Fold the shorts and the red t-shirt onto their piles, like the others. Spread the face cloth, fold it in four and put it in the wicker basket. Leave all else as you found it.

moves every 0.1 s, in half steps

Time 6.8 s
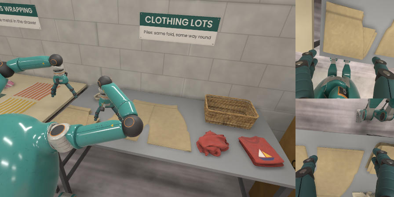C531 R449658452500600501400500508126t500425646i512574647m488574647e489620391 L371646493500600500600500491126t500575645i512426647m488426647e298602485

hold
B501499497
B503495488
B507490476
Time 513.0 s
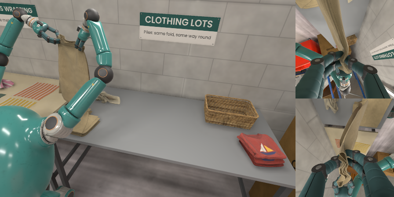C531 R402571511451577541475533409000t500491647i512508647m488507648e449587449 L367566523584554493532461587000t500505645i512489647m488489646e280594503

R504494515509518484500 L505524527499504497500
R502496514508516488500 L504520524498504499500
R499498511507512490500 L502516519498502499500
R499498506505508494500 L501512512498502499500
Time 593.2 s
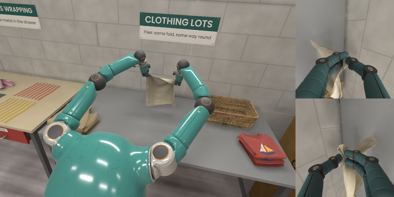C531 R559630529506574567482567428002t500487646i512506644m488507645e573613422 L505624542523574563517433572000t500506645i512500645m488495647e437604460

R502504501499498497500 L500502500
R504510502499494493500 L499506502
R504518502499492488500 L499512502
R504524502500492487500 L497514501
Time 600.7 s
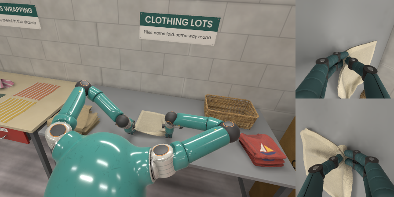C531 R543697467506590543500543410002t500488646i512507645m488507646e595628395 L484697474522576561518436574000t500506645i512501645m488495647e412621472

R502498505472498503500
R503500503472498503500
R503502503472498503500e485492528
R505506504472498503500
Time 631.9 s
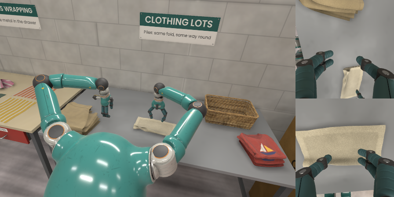C531 R524684490501600500596500473062t500460646i512539647m488539647e568624430 L444667481506597525523474594054t500536645i512465647m488465647e367606455

R493532501
R493540501
R493542501
R494542499
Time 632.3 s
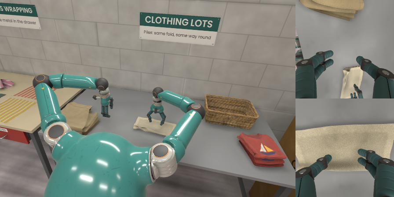C531 R523693490501600500596499473062t500460646i512539647m488539647e568628431 L444667481506597525523474594054t500536645i512465647m488465647e367606455

R496538500
R497532501
R497524501
R500516500
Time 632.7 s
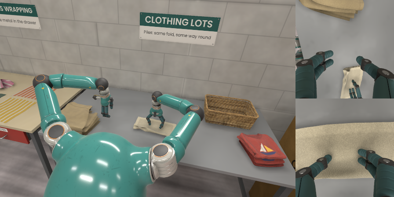C531 R522699490501600500596499472062t500460646i512539647m488539647e567632432 L444667481506597525523474594054t500536645i512465647m488465647e367606455

R500508500
Rm500499500
hold
Rt500501500
Rm500499499
R500502500
R500504500
R500506500m500499500
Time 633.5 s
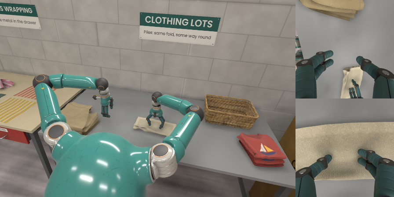C531 R522700490501600501596499473061t500460645i512539647m488539646e567632432 L444667481506597525523474594054t500536645i512465647m488465647e367606455

hold
hold
R500506500i500499500
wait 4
Rm500498501
hold
hold
Rt500505500i500495500m500495500
hold
Ri500495500m500495500
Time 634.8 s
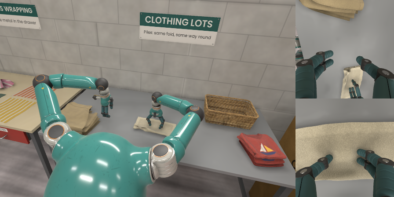C531 R522700490501600501596499473056t500463645i512536647m488536647e567632432 L444667481506597525523474594054t500536645i512465647m488465647e367606455

Rt500505500i500495500m500495500
Rt500505500i500495500m500495500
Rt500505500i500495500m500495500
R501508498t500505500i500495500m500495500
Rt500505500i500495500m500495500
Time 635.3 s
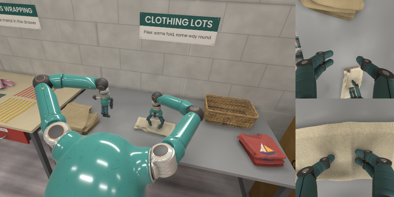C531 R522700490501600501596499473047t500468646i512532647m488532647e567632432 L444667481506597525523474594054t500536645i512465647m488465647e367606455

R500506500t500505500i500495500m500495500
Rt500505500i500495500m500495500
Rt500505500i500495500m500495500
Rt500505500i500495500m500495500
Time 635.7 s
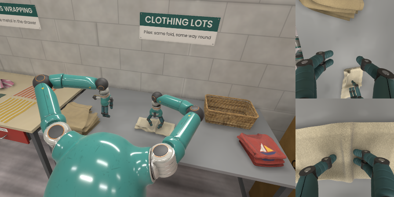C531 R522700490501600501596499473038t500472646i512527647m488527647e567632432 L444667481506597525523474594054t500536645i512465647m488465647e367606455

Rt500505500i500495500m500495500
Rt500505500i500495500m500495500
Rt500505500i500495500m500495500
Rt500505500i500495500m500495500
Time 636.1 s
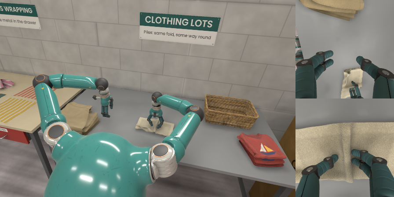C531 R522700490501600501596499473029t500477646i512523647m488523647e567632432 L444667481506597525523474594054t500536645i512465647m488465647e367606455

Rt500506500i500495500m500495500
Rt500506500i500495500m500495500
Rt500506500i500495500m500495500
Rt500506500i500494500m500495500
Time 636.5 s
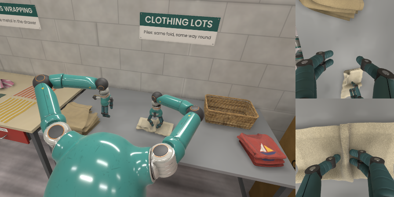C531 R522700490501600501596500473019t500482646i512519647m488518647e567632432 L444667481506597525523474594054t500536645i512465647m488465647e367606455

Rt500506500i500494500m500495500
Rt500506500i500494500m500494500
Rt500507499i500494499m500494499
Rt500502499i500493499m500494499
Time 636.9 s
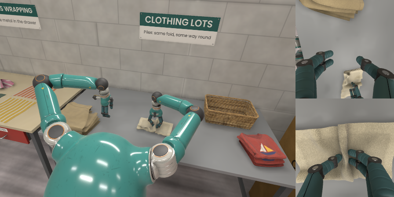C531 R522700490501600501596500473012t500486647i512515647m488515647e567632432 L444667481506597525523474594054t500536645i512465647m488465647e367606455

R503506499t500501499i500493499m500493499
Ri500493499
Ri500493499m500493499
Ri500493499m500493499
Ri500493499m500493499
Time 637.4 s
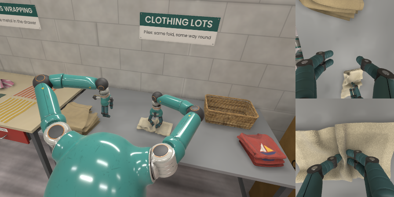C531 R522700490501600501596499472009t500484646i512510648m488511648e568632432 L444667481506597525523474594054t500536645i512465647m488465647e367606455

Ri500497499m500497499
Rt500513495i500490496m500490496
Rt500523489i500483491m500483491
Rt500529484i500478488m500478488
hold
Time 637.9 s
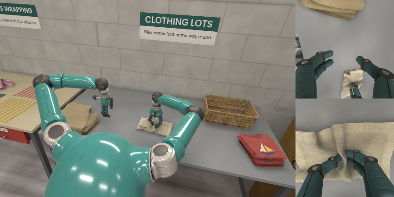C531 R522700490501600501596499473005t500487645i512508646m488509646e567632432 L444667481506597525523474594054t500536645i512465647m488465647e367606455

Rm500479490
Rt500526486i500480490
R498506499
R498508499
hold
hold
R500506500
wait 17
R500500500499500502500
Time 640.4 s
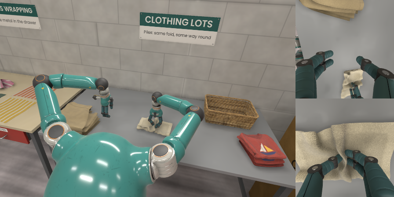C531 R522700490501600501596500473004t500487645i512508646m488509646e567633432 L444667481506597525523474594054t500536645i512465647m488465647e367606455

R500492500
R500480500500500504500
R500468500
R501464498500500504500
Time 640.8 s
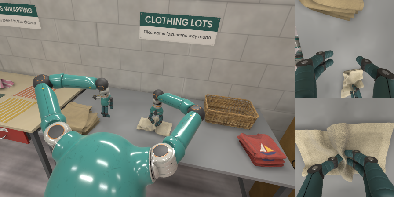C531 R522695490498600501596502473004t500487645i512507646m488508646e568631431 L444667481506597525523474594054t500536645i512465647m488465647e367606455

R498464499500498504500
R500464500500498504500
R502464501500500504500
R500470500500500504500
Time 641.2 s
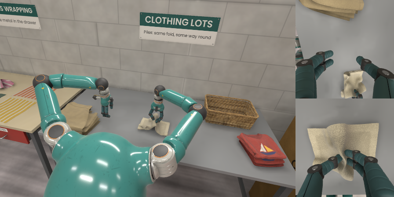C531 R522687490495600501596505473004t500487645i512507646m488508646e569628430 L444667481506597525523474594054t500536645i512465647m488465647e367606455

R500474500
R500480500501500503500
R500486500
hold
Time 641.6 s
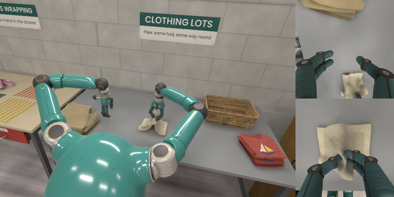C531 R522683490493600501596507473004t500487645i512507646m488508646e570626429 L444667481506597525523474594054t500536645i512465647m488465647e367606455

hold
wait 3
R500490500501500503500
R498478499500500504500
R497466501501500507500
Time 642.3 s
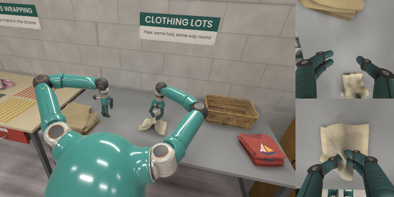C531 R522681490491600502596509473004t500487645i512507646m488508646e570626428 L444667481506597525523474594054t500536645i512465647m488465647e367606455

R497458501502500510500
R499454502503500512500
R497454501503500512500
R497454501503500512500
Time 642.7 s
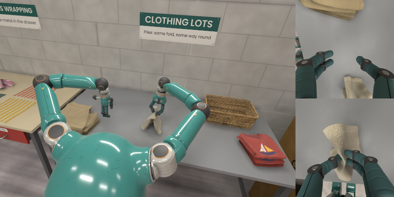C531 R521671490483599504595517474004t500486646i512507646m488508646e572623426 L444667481506597525523474594054t500536645i512465647m488465647e367606455

R497454503503500512500
R497460503501500512500m500481490
R495466502502500510500
R497476503501500507500
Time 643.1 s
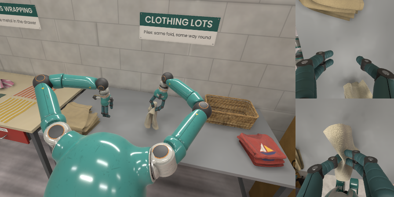C531 R520662491475597506593525474003t500486646i512506646m488507646e573621425 L444667481506597525523474594054t500536645i512465647m488465647e367606455

R497482501502500505500
R497490501501500503500
hold
hold
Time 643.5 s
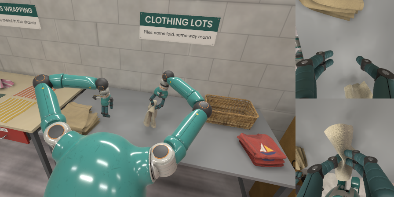C531 R520660491473596506593528474003t500486646i512506646m488507646e573621425 L444667481506597525523474594054t500536645i512465647m488465647e367606455

hold
hold
hold
hold
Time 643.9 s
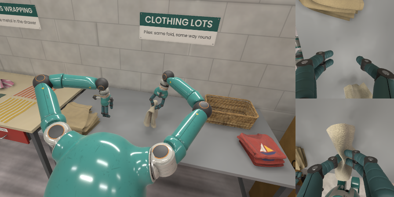C531 R520660491473596506593528474003t500486646i512506646m488507646e573621425 L444667481506597525523474594054t500536645i512465647m488465647e367606455

hold
hold
hold
hold
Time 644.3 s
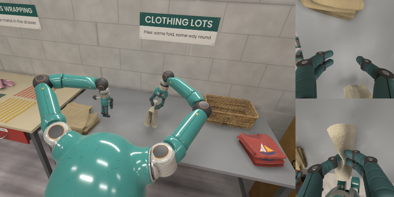C531 R520660491473596506593528474003t500486646i512506646m488507646e573621425 L444667481506597525523474594054t500536645i512465647m488465647e367606455

hold
hold
hold
hold
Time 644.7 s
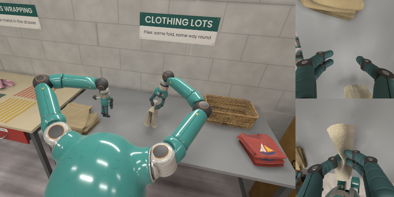C531 R520660491473596506593528474003t500486646i512506646m488507646e573621425 L444667481506597525523474594054t500536645i512465647m488465647e367606455

hold
hold
hold
hold
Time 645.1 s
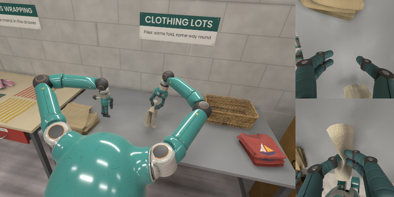C531 R520660491473596506593528474003t500486646i512506646m488507646e573621425 L444667481506597525523474594054t500536645i512465647m488465647e367606455

hold
hold
hold
hold
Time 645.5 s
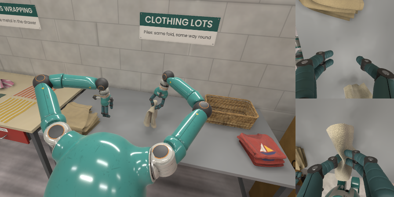C531 R520660491473596506593528474003t500486646i512506646m488507646e573621425 L444667481506597525523474594054t500536645i512465647m488465647e367606455

hold
hold
hold
hold
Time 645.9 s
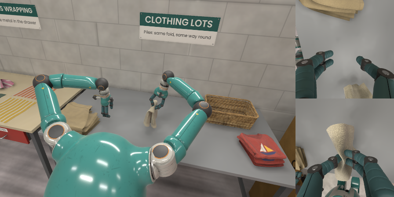C531 R520660491473596506593528474003t500486646i512506646m488507646e573621425 L444667481506597525523474594054t500536645i512465647m488465647e367606455

hold
hold
hold
hold
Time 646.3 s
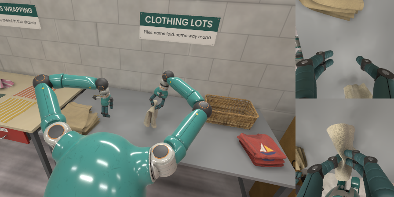C531 R520660491473596506593528474003t500486646i512506646m488507646e573621425 L444667481506597525523474594054t500536645i512465647m488465647e367606455

hold
hold
hold
hold
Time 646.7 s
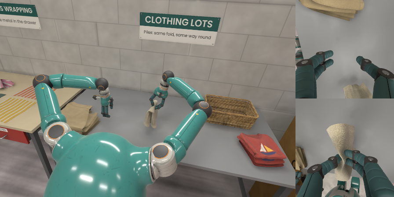C531 R520660491473596506593528474003t500486646i512506646m488507646e573621425 L444667481506597525523474594054t500536645i512465647m488465647e367606455

R503510499500500504500
R505522498503500508500e517506486
R510532498505500513500e528514478
R512536497508500517500e532526477
